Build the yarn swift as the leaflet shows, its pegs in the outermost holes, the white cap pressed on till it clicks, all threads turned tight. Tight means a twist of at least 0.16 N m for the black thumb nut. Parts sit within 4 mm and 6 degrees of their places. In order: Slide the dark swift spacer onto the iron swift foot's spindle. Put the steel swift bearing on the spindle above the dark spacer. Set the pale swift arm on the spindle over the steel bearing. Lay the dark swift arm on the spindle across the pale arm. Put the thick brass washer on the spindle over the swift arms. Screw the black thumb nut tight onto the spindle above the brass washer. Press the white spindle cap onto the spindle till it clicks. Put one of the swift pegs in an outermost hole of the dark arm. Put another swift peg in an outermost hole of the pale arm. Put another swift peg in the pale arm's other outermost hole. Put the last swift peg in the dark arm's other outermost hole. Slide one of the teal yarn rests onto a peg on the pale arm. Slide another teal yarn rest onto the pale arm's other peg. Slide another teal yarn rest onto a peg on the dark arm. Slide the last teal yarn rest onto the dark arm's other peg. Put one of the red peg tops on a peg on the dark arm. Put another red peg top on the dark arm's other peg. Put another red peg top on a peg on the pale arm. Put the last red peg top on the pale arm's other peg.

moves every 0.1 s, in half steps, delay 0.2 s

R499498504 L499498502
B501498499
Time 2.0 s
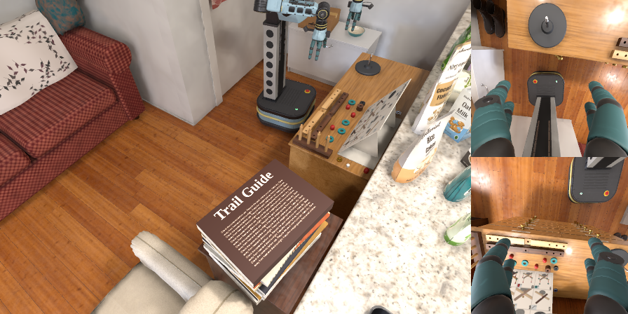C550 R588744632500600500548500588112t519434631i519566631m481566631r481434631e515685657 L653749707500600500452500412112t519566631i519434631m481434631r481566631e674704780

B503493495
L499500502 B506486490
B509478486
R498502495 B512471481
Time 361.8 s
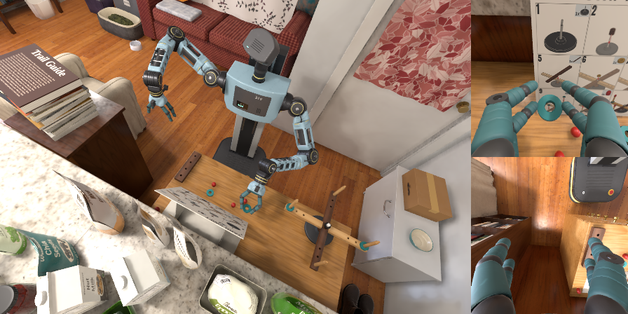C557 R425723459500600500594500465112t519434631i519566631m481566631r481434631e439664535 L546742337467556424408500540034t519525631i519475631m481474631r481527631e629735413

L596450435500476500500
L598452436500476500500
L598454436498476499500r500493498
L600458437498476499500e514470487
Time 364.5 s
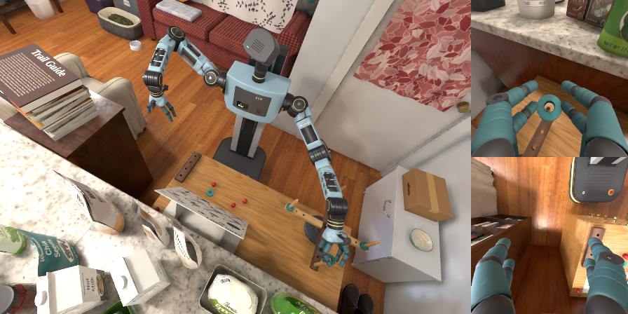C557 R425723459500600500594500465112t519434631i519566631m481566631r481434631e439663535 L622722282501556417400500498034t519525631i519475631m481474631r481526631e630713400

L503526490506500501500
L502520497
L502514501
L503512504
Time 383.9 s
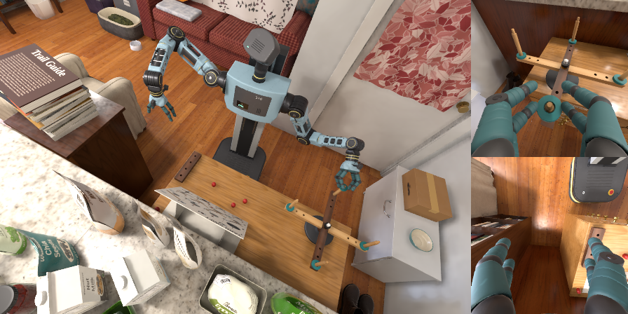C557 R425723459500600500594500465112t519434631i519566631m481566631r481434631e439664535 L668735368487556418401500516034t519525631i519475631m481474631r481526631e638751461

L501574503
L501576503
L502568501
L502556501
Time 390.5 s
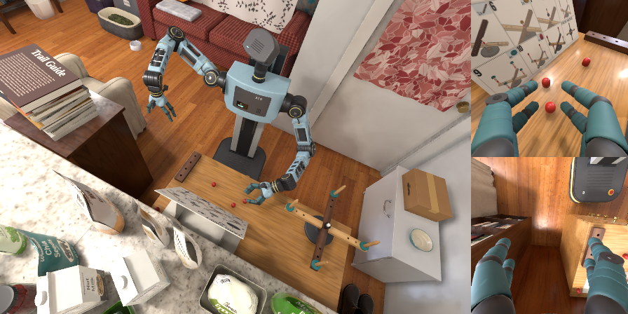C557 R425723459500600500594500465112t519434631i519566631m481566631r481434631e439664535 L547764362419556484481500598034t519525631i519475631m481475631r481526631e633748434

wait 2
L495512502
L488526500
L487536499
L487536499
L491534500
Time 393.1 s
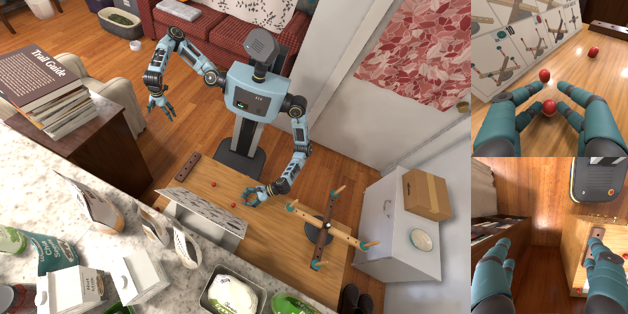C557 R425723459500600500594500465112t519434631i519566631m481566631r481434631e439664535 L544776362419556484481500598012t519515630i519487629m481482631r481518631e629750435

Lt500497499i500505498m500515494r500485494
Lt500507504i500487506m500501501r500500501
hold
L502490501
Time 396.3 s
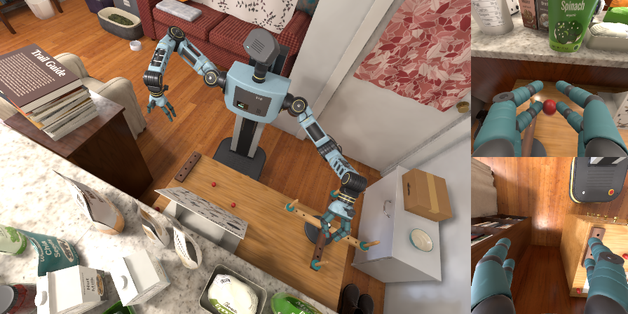C557 R425723459500600500594500465112t519434631i519566631m481566631r481434631e439664535 L617703297474557422405499531018t519517631i519483631m481482632r481518631e640711405

L525558411497460498500
L517558432497466496500m500508497
L511552451497472496500
L505538471499480497500m500509497r500491498
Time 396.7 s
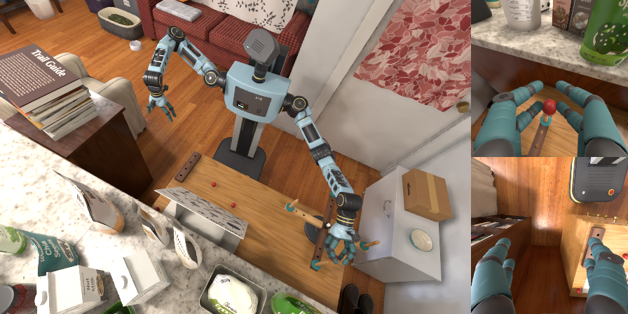C557 R425723459500600500594500465112t519434631i519566631m481566631r481434631e439664535 L622713279493556418400499508018t519517631i519483631m481482631r481518631e627706397

L502520488
hold
L501500503498498499500r500491497
hold
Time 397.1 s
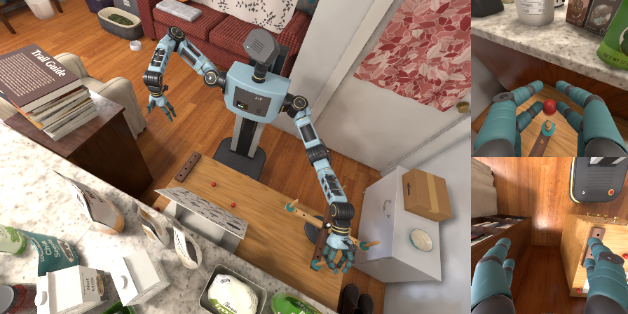C557 R425723459500600500594500465112t519434631i519566631m481566631r481434631e439664535 L623718275501556417400500499018t519517631i519483631m481482631r481518632e622705395

hold
Lr500490497
hold
Lm500510497r500490496
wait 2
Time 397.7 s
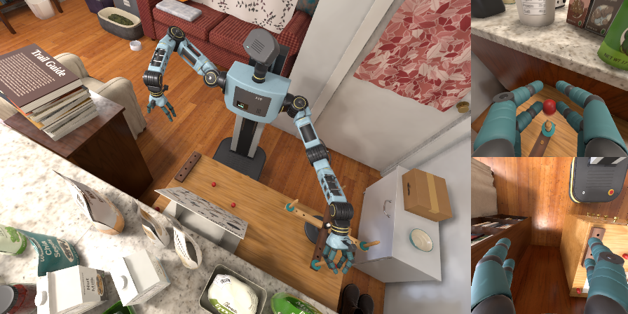C557 R425723459500600500594500465112t519434631i519566631m481566631r481434631e439664535 L623718275501556417400500499018t519517631i519483631m481482631r481518632e622705395

hold
hold
L502514513
L502528524m500511497
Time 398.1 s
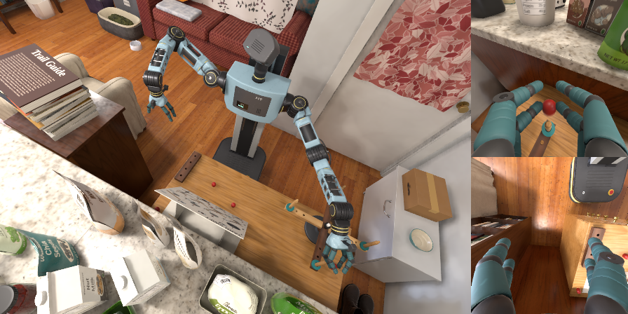C557 R425723459500600500594500465112t519434631i519566631m481566631r481434631e439664535 L623718275501556417400500499018t519517631i519483631m481482631r481517631e622705395

L504534530
L504528525
L502522517m500511496r500490496
L500518509
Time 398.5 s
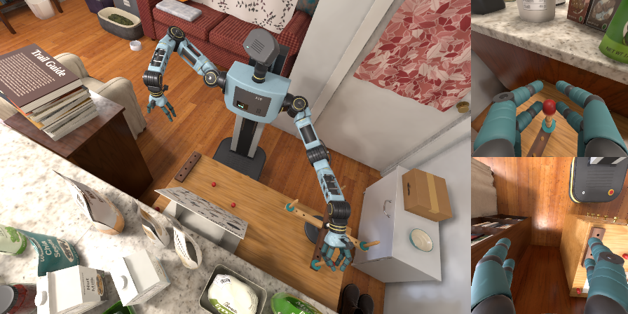C557 R425723459500600500594500465112t519434631i519566631m481566631r481434631e439664535 L623722279502555417400500498018t519517631i519483631m481482632r481517631e627712399

L500514504
L501512503m500511496
L501514503
L501514503
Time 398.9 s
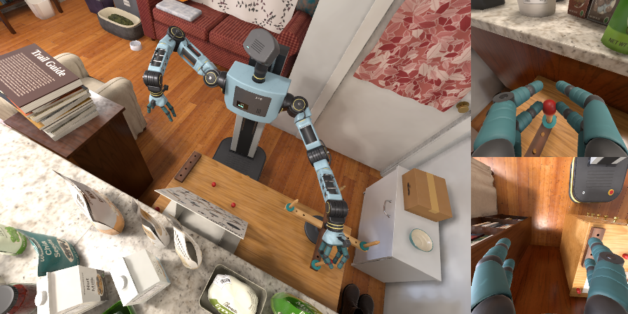C557 R425723459500600500594500465112t519434631i519566631m481566631r481434631e439664535 L623726280501556417400500499018t519517631i519483631m481483631r481518631e628714400

L499514502m500511496r500489497
L499512502
L501508503m500512496
hold
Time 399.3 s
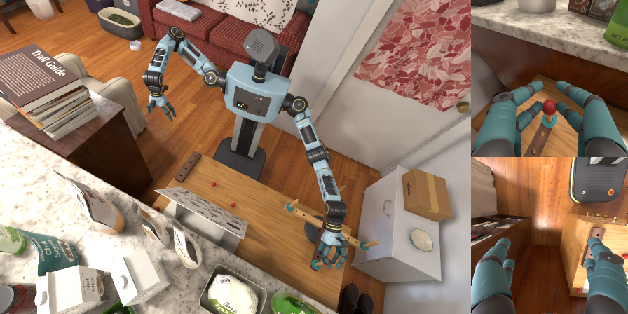C557 R425723459500600500594500465112t519434631i519566631m481566631r481434631e439664535 L623728280501556417400500499018t519517631i519483631m481483631r481518631e628715400

Lr500488496
hold
hold
Lt500510500i500490500m500501497r500499497
Lm500499497r500501497
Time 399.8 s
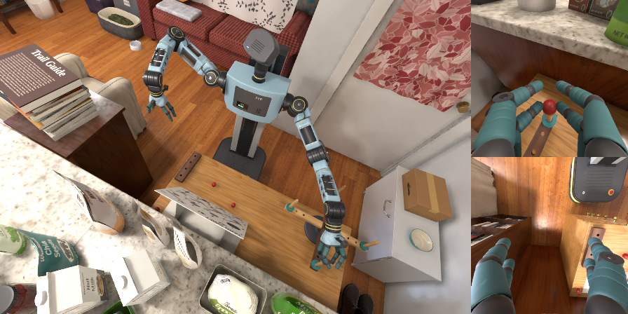C557 R425723459500600500594500465112t519434631i519566631m481566631r481434631e439664535 L623729280501556417400500499018t519517631i519483631m481483631r481518631e628715401

Lm500498497r500502498
Lm500497499r500503499
Lm500496500r500504500
Lm500494502r500506502
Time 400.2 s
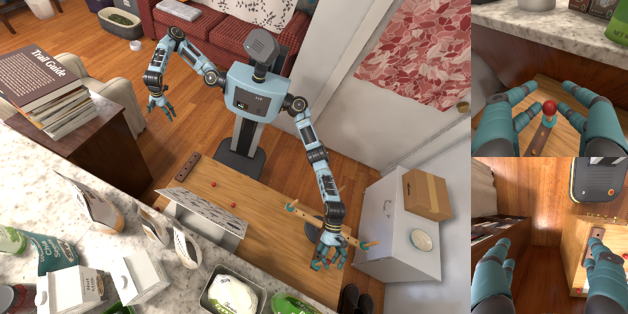C557 R425723459500600500594500465112t519434631i519566631m481566631r481434631e439664535 L623729280501556417400500499037t519527631i519473631m481480629r481520629e628715401

Lm500494502r500505502
hold
Lr500502501
hold
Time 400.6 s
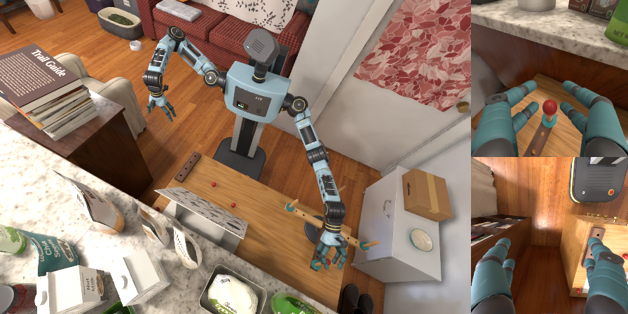C557 R425723459500600500594500465112t519434631i519566631m481566631r481434631e439664535 L623729280501556417400500499038t519527631i519473631m481474631r481526631e628715401

Lr500501500
hold
L500488504t500497499i500504499m500503500r500496499
L501470507t500494499i500510498m500509499r500490498
L495458513500502500500t500497499i500504499m500503499r500496499
L488458518500506500500t500501501i500498501m500499501r500502501
L471468527500510500500i500496501m500496501
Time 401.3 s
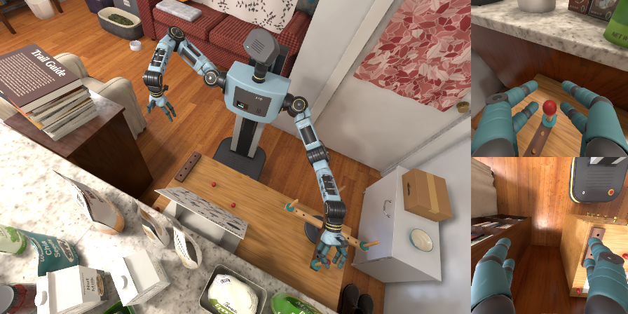C557 R425723459500600500594500465112t519434631i519566631m481566631r481434631e439664535 L623726281501556417400500499028t519523630i519478630m481478630r481521630e629714401

L452476537500514500500
L430484548500520500500e525518521
L410490558500526500500e526520524
L399500562502528501500
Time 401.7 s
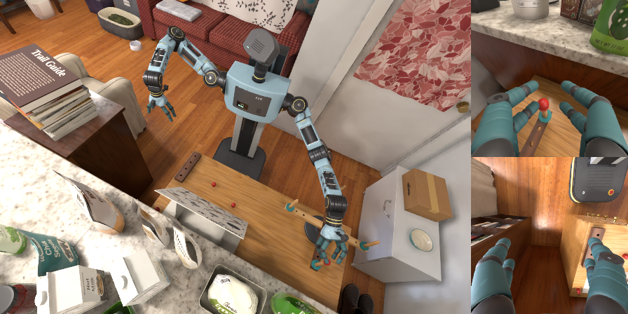C557 R425723459500600500594500465112t519434631i519566631m481566631r481434631e439664535 L617721286496556417400501505033t519525631i519476631m481475631r481525631e632717403

L390510565501530503500
L389520564501532503500
L389528564502532501500
L390534562502532501500
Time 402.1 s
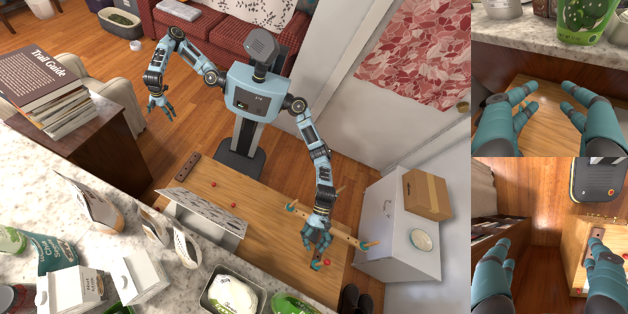C557 R425723459500600500594500465112t519434631i519566631m481566631r481434631e439664535 L598721297482555419402500522034t519525631i519475631m481475631r481525631e635721407

L391540563502532501500e497526514
L394544562500532500500e497524514
L396548563500532500500e494526515
L398552564501532503500e489528515
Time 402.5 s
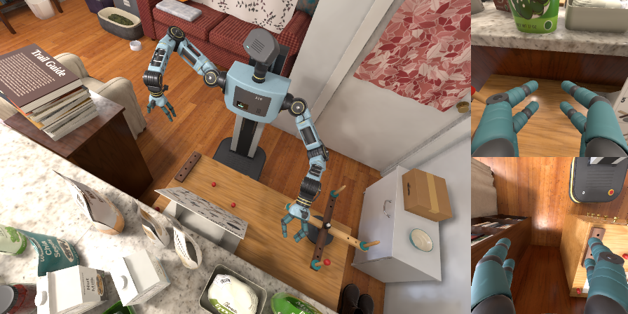C557 R425723459500600500594500465112t519434631i519566631m481566631r481434631e439664535 L578727309467556424408500540034t519525631i519475631m481475631r481525631e635726410

L401556566501530503500e488530514
L405558568502530501500
L407560572500532500500
L412562575500532500500
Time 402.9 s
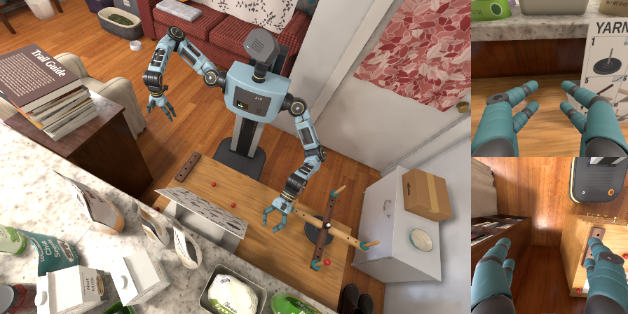C557 R425723459500600500594500465112t519434631i519566631m481566631r481434631e439664535 L560737321453556431417500556034t519525631i519475631m481475631r481525631e633732413

L418562578499530502500
L425564582502530501500
L429564586502530501500
L438562587502530501500
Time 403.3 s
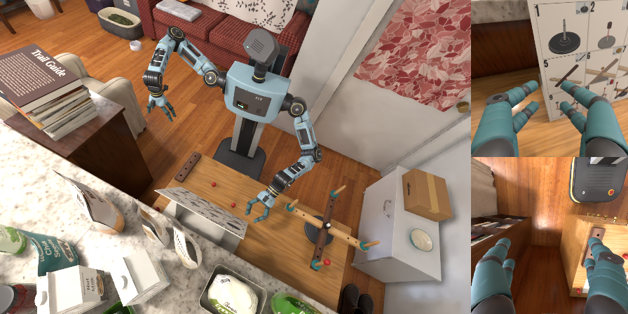C557 R425723459500600500594500465112t519434631i519566631m481566631r481434631e439664535 L544749335441556441429501571034t519525631i519475631m481475631r481525631e631737417

L448556581500528500500e504514521
L462544573500522500500e506508517
L474534559500518500500
L486524542502512501500
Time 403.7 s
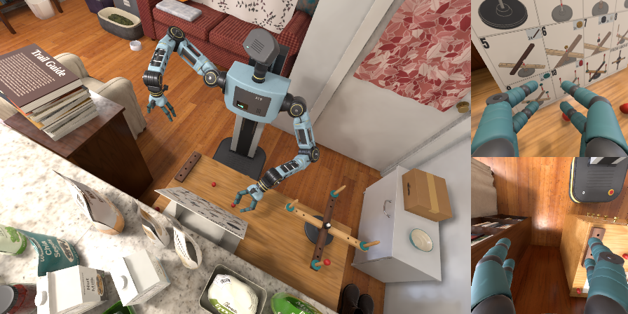C557 R425723459500600500594500465112t519434631i519566631m481566631r481434631e439664535 L533760350432556453443500582034t519525631i519475631m481475631r481525631e632741421

L495512522
hold
hold
hold
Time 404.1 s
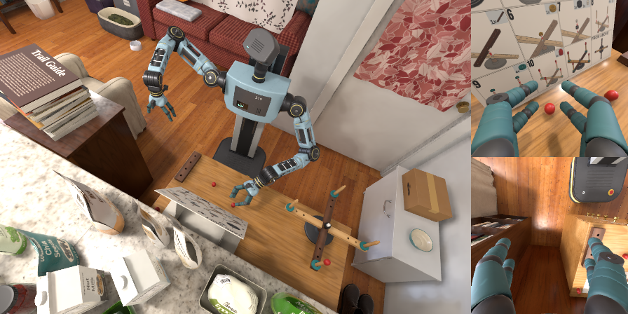C557 R425723459500600500594500465112t519434631i519566631m481566631r481434631e439664535 L530764357429556457448500586034t519525631i519475631m481475631r481525631e632741423

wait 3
L497512496
L492528493
L491536492
L492536493497500501500
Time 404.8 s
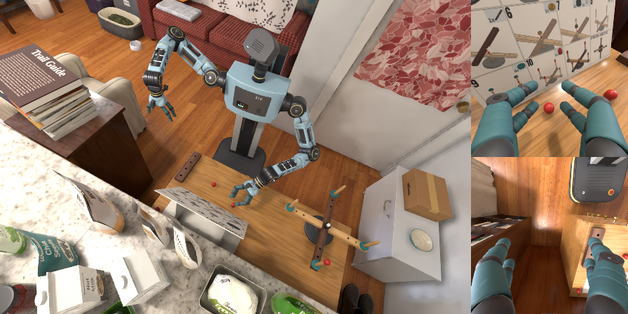C557 R425723459500600500594500465112t519434631i519566631m481566631r481434631e439664535 L530765357429556458449500586034t519525631i519475631m481475631r481525631e632742423

L495534497
L497530498
L500526500500500500500
L500522500
